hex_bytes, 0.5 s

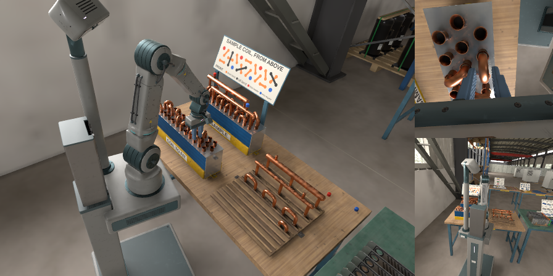R 6 907 1104, -1 100 -1, -79 -1 -62, 25. Base. Camera 1097, 4 64 77, 100 -6 0

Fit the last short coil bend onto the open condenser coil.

812800740800800800C8C800800800
